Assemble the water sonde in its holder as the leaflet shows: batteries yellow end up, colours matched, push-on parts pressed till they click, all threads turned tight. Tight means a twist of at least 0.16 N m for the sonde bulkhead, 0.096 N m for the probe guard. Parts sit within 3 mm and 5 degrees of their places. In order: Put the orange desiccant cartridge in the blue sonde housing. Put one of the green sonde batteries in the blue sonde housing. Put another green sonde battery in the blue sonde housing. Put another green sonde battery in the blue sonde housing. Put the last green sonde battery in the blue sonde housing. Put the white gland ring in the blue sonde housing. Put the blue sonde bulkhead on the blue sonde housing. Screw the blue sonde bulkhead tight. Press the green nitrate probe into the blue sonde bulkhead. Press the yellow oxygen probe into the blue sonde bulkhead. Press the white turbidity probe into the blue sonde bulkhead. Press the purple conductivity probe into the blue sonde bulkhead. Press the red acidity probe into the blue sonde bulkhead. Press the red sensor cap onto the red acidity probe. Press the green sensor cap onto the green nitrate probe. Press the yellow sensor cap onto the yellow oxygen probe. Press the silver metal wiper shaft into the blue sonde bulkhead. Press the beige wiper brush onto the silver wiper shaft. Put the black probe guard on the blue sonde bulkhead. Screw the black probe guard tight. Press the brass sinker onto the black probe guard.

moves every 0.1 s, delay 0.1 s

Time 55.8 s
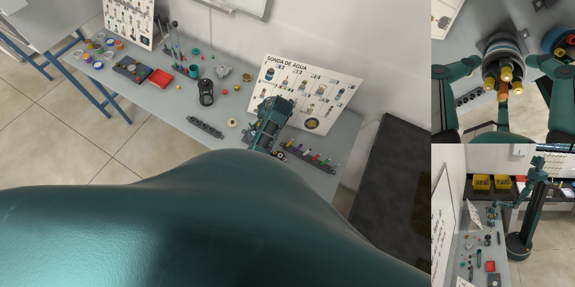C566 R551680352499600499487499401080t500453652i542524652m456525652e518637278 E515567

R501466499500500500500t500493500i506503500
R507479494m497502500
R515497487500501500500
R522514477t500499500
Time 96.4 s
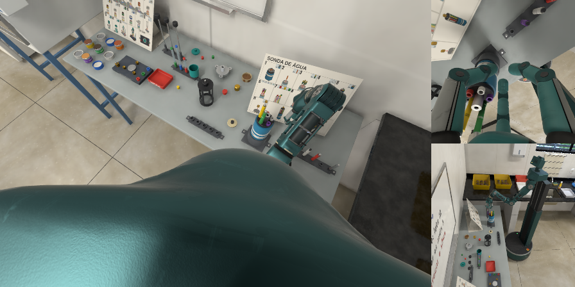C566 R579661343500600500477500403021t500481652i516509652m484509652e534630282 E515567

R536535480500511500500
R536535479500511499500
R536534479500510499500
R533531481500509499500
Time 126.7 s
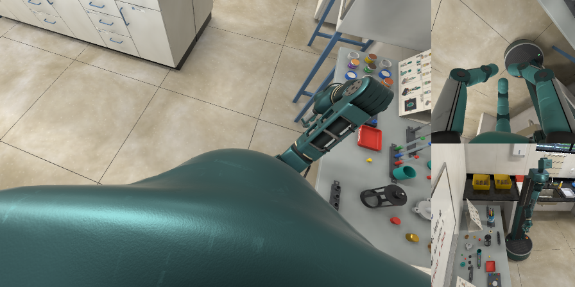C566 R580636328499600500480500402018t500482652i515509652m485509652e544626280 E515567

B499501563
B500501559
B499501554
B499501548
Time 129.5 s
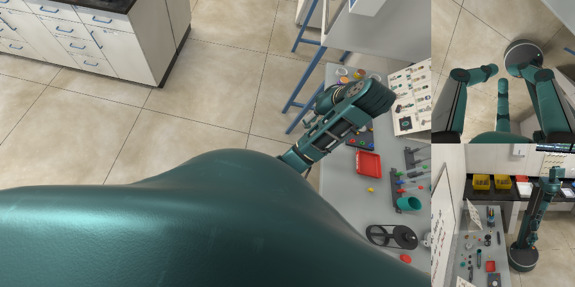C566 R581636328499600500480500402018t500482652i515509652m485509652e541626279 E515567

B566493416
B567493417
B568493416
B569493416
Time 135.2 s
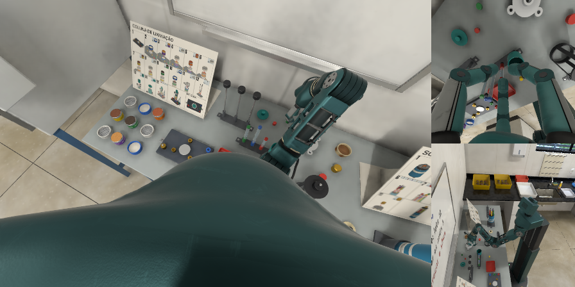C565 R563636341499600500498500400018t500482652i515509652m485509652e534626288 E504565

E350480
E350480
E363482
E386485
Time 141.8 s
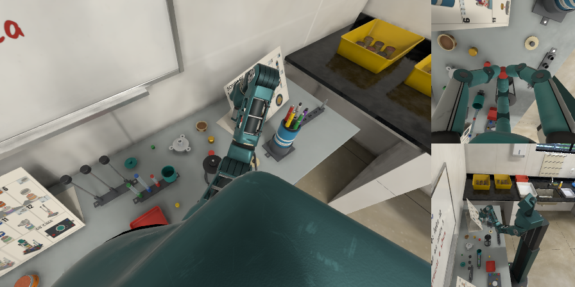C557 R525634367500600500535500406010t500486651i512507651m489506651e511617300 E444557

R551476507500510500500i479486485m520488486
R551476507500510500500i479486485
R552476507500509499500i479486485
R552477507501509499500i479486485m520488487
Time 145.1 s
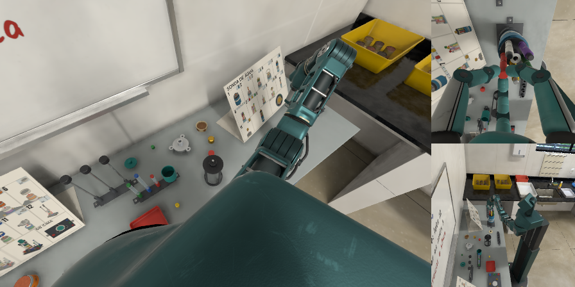C557 R570622372502600502508502400010t500486651i512507651m489506651e535592304 E444557

R500499500i480485485m519487487
Ri480485485m519487487
Rt500514493i485488490m515490491
R500499500500501500500t500505498i495496497m505496497
R500499500500502500500t500499500i501500500m499500500
R500499500500503500500t500499500
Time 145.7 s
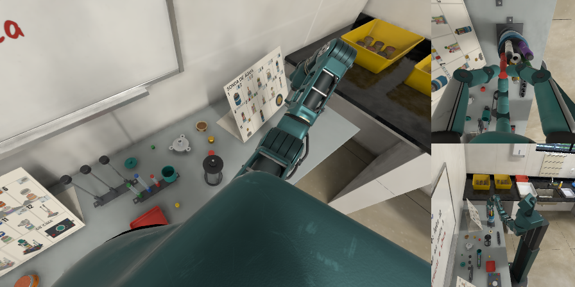C557 R570622372502600502507502400012t500485652i512507652m488507652e535592305 E444557

R499498500500503500500t500498500i501501500m499501500
R497492499t500498499i501501499m499501499
R493487499t500497499i502501499m498501499
R480493498500498500500t500498500m497502500
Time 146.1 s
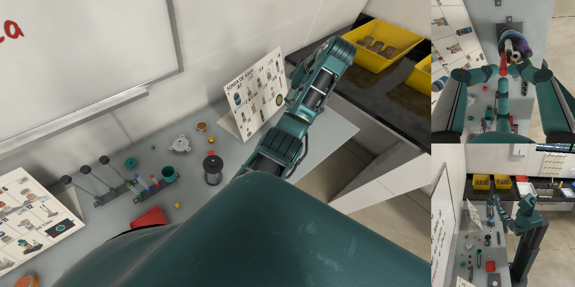C557 R569619372502600502504502400016t500483652i514508652m487508651e534592305 E444557

R464505496499496501500t500498501i503502501m497502501
R452514496499495501500m497502501
R448517496499494501500t500499501
R447519496498494501500t500499500
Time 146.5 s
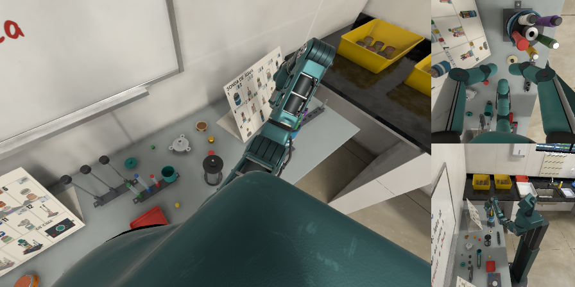C557 R554622371502600502509502400022t500480652i517510652m483510652e528600305 E444557

R448520496498494501500t500499500
R448520497499495501500
R448521497500495501500
R448522498500494500500
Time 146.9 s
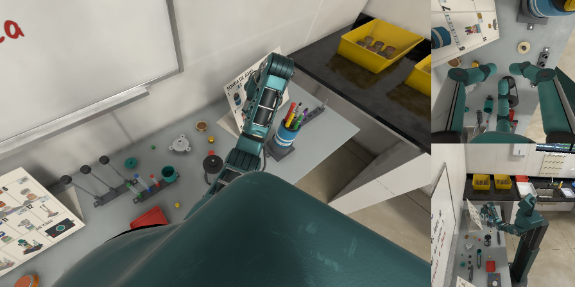C557 R531630370501600501518501402024t500479652i517510652m482510652e516611303 E444557

R448522498499494500500
R448522498499494501500
R449523499500494501500
R449523499500494500500
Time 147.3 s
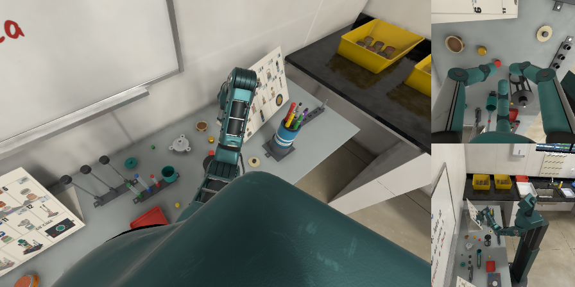C557 R509640369500600500526500404024t500479652i517510652m482510652e503620300 E444557

R450523499500495500500
R449523499500495500500
R449524500500494501500
R449524500500494501500
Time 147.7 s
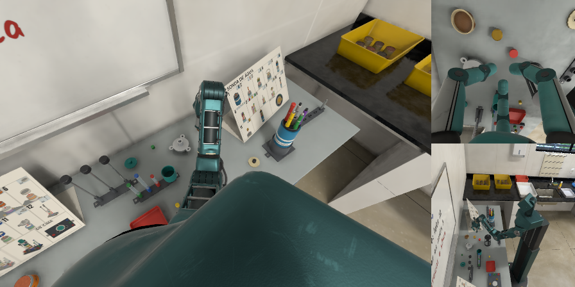C557 R488650368501600500534500406024t500479652i517510652m482510652e492626296 E444557

R450524500500494500500
R450525500501494500500
R450524500501494500500
R450524500500494500500
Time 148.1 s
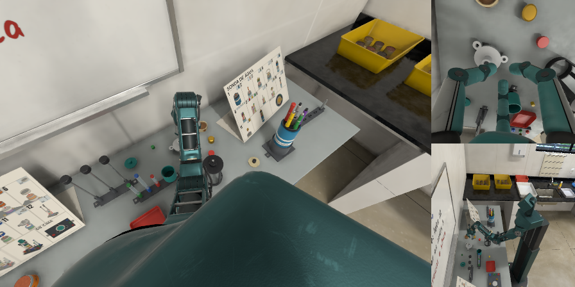C557 R466660369501600500542500409024t500479652i517510652m482510652e482628293 E444557

R449524500500494501500
R449524500501494501500
R450524500501495501500
R450523500501495501500
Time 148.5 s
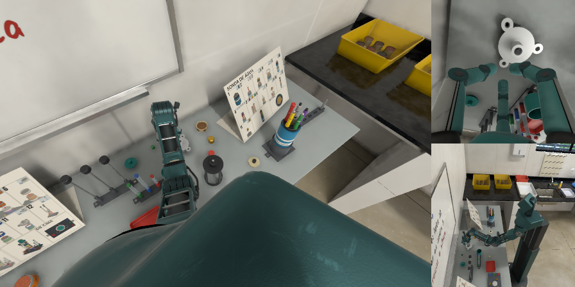C557 R445671369501600500550500414024t500479652i517510652m482510652e473628292 E444557

R451522500500494500500
R457519499500495500500
R467514500501496501500
R482507500501498501500
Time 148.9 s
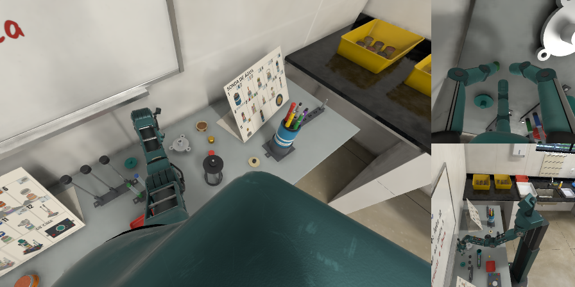C557 R425680368501600500556499417024t500479652i517510652m482510652e464623294 E444557

R494501500
hold
hold
hold
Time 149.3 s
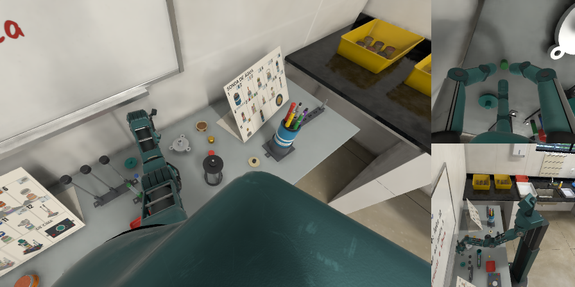C557 R422681369500600501557500418024t500479652i517510652m482510652e461621295 E444557

R501509500
R502516500
R502518500
R501515500
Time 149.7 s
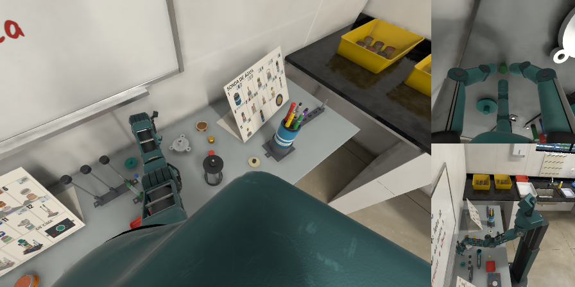C557 R423685368500600500557500418024t500479652i517510652m482510652e462621295 E444557

R500510500
hold
hold
hold
R500500499500499500500t500505500i496498500m504498500
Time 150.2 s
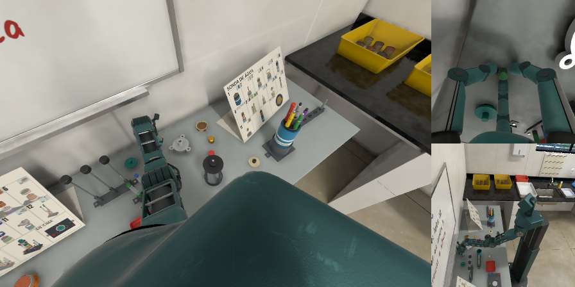C557 R423688369500600501557500418024t500479652i517510652m482510652e461621295 E444557

R500500500500498500500
R500500500500497500500t500505500
R500500500500497500500t500505500i496498500m504498500
R500500500500497500500t500505500i496498500m504498500
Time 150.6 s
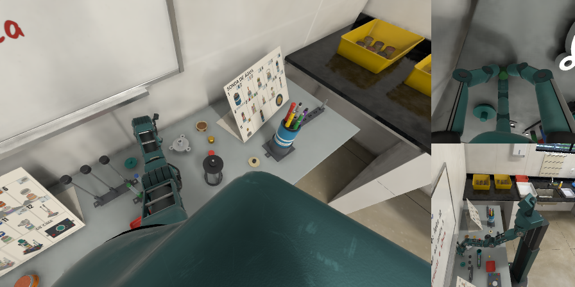C557 R423688368500600501560500420015t500484652i514508652m486508652e462621295 E444557

R501498500499498500500t500501500i499500500m501500500
R504488500t500507496i491495495m509495495
R510477501500501500500t500514492i482490488m518490488
R523469502500503500500t500519489i476486483m524486483
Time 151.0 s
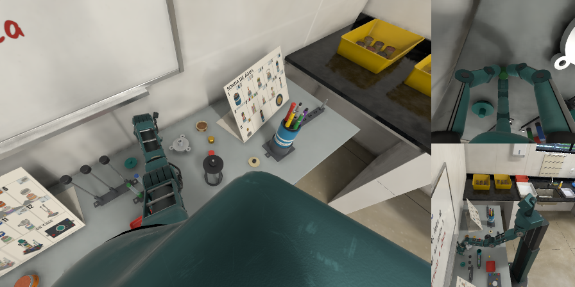C557 R424685369500600500562500421012t500487652i513507652m487507652e462621295 E444557

R535467502500505500500t500517490i477487484m523487484
R543468503500506500500
R546470504500507500500
R547472504499507500500
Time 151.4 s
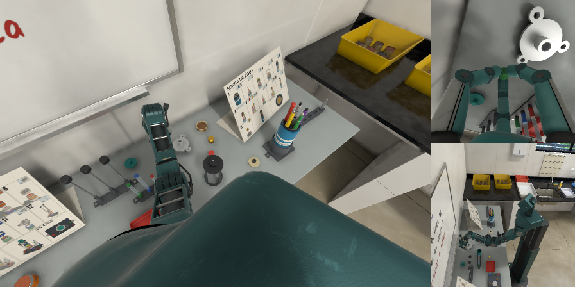C557 R439672370500600501556501417010t500488651i512507652m488507651e469625293 E444557

R547473504499507499500
R547473504499507499500
R547473504499507499500
R547472504500507500500
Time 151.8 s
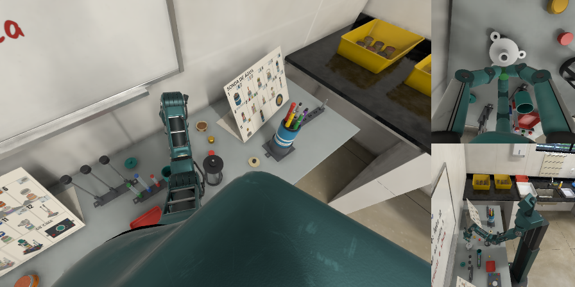C557 R459660371500600500547500412010t500488651i512507652m488507651e477626294 E444557

R547472504500507500500
R546471504500506499500
R546471504499506499500
R545471504499507500500
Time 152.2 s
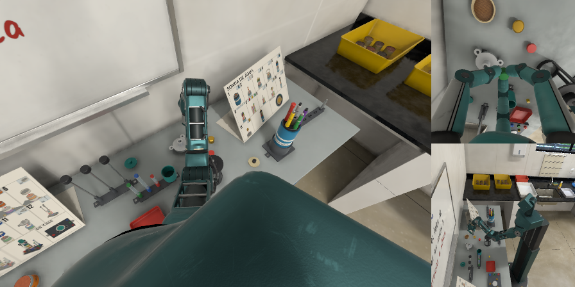C557 R479648373500600501538501408010t500488651i512507652m488507651e486624298 E444557

R544472504500507500500
R538476503500505500500
R529481502500504500500
R516490501
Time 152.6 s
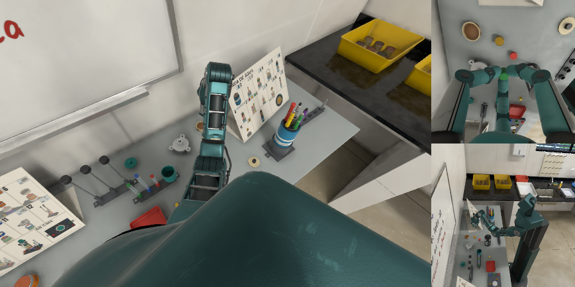C557 R496637374499600500530501405010t500488651i512507652m488507651e494618303 E444557

R505496500500501499500
R500500500
hold
B499500499
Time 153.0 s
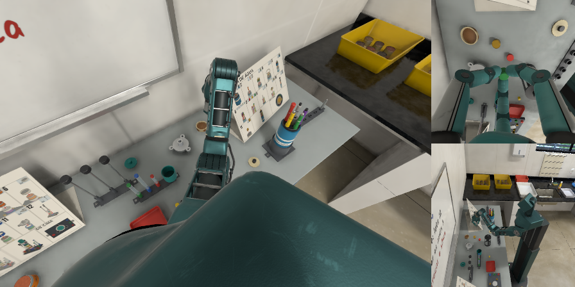C557 R499635374500600500528500404010t500488651i512507652m488507651e497617305 E444557

B490500489
B475501472
B461502455
R508497496t500516491i477488484m523488485 B453502448
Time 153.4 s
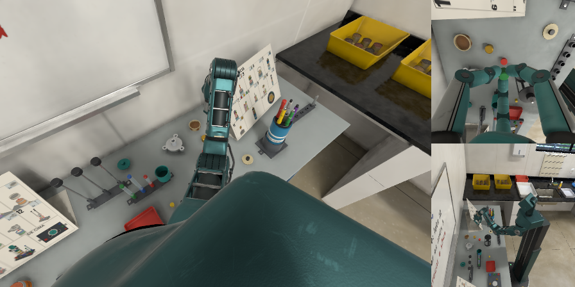C557 R500636374501600500528500404010t500488651i512507652m488507651e496616304 E444557

B453502449
Ri477488484m523488485 B462501458
Ri477488485m523488485 B477501474
R491502503i477488485m523488485
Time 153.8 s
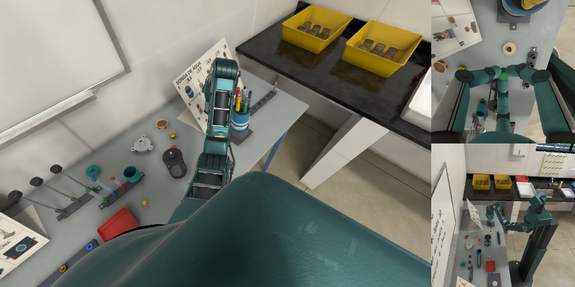C557 R498635375499600501528501404010t500488651i512507651m488507651e492617306 E444557

Ri477488485m523488485
R495502503i477488485m523488485
Ri477488485m523488485
Ri477488485m523488485
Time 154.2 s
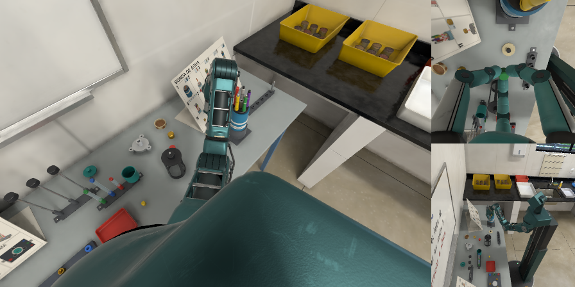C557 R499635374501600500528500404010t500488651i512507651m488507651e498617304 E444557

Ri477488485m523489485
Ri477488484m523489484
Ri477488484m523489484
Ri477489485m523489485
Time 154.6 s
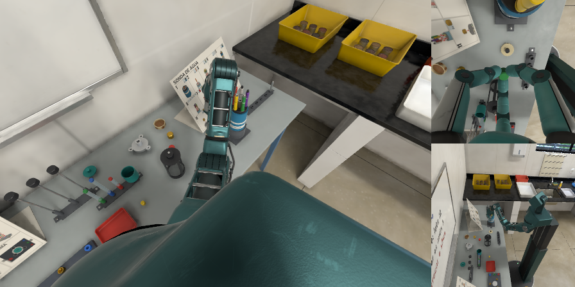C557 R499635375500600501528500404010t500488651i512507651m488507651e497617305 E444557

Ri477489484m523489485
R503498500i477489484m523489485
R510491503i477489484m523489485
R518482508i477489484m523489485
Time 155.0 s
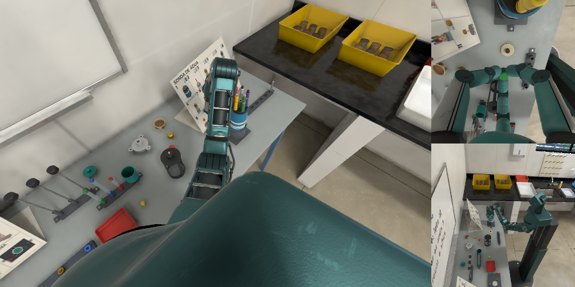C557 R499635375500600500528500404010t500488651i512507651m488507651e497616305 E444557

R528473512i477489484m523489485
R536468515i477489484m523489485
R541467516i476489484m523489485
R541470516i476489484m523489485
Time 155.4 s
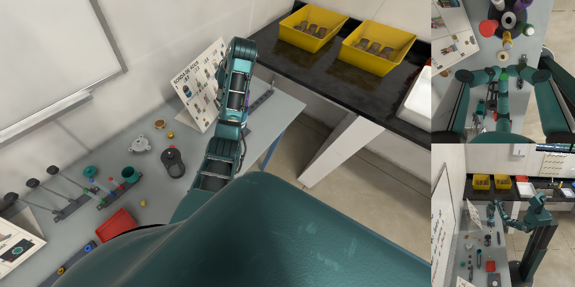C557 R512623380500600500528500404010t500488651i512507651m488507651e504607310 E444557

R536477515i476489484m523489485
R527484512500501500500i476489484m523489485
R515492507i476489484m523489485
Ri476489484m523489485
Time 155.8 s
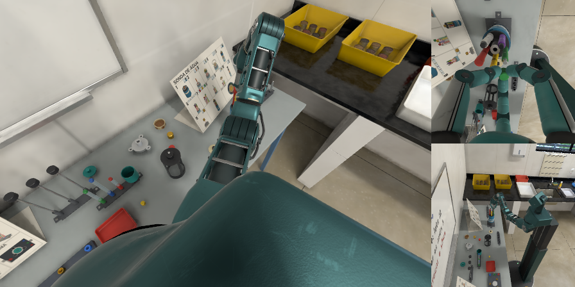C557 R526614386500600500528500404010t500488651i512507651m488507651e513592316 E444557

Ri476489484m523490485
Ri476489484m523490485
Ri476489484m523490485
R500507500i476489484m523490485
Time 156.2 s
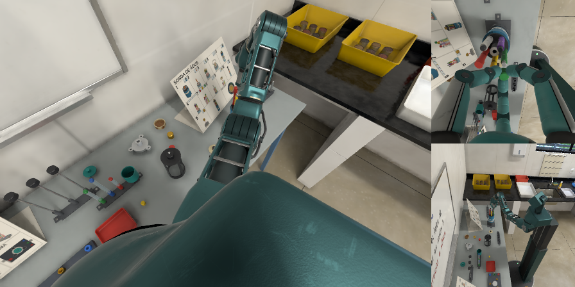C557 R527614386500600500527500404010t500488651i512507651m488507651e514591316 E444557

R500514500499500499500i476489484m523490485
R500516500i476489484m523490485
R500513500i476489484m523490485
R500511500i476489484m523490485
